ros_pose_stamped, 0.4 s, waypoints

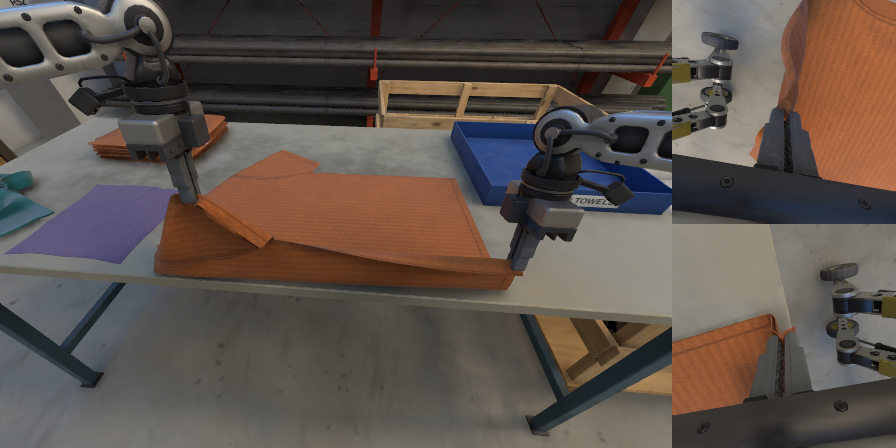R 463 -259 904, -22 -1 -98, -97 -2 22, 4. L 454 264 1011, -12 0 -99, 99 2 -12, 3. Base. Head 6 41. Camera 124 8 1260, 75 7 -66, 10 -100 0
right_pose: {position: {x: 0.4631, y: -0.2591, z: 0.9039}, orientation: {x: 0.709, y: -0.696, z: -0.077, w: 0.081}}
right_gripper: {position: 0.0041}
left_pose: {position: {x: 0.4540, y: 0.2638, z: 1.0106}, orientation: {x: -0.699, y: -0.712, z: 0.042, w: 0.041}}
left_gripper: {position: 0.0034}
base: {forward: 0.0000, left: 0.0000, turn_left: 0.000}
head: {pan: 0.099, tilt: 0.722}

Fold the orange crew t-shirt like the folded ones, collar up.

right_pose: {position: {x: 0.4844, y: -0.2591, z: 0.9030}, orientation: {x: 0.704, y: -0.692, z: -0.110, w: 0.115}}
right_gripper: {position: 0.0022}
left_pose: {position: {x: 0.5080, y: 0.2650, z: 1.0079}, orientation: {x: -0.699, y: -0.712, z: 0.040, w: 0.042}}
left_gripper: {position: 0.0016}
base: {forward: 0.0000, left: 0.0000, turn_left: 0.001}
head: {pan: 0.097, tilt: 0.722}
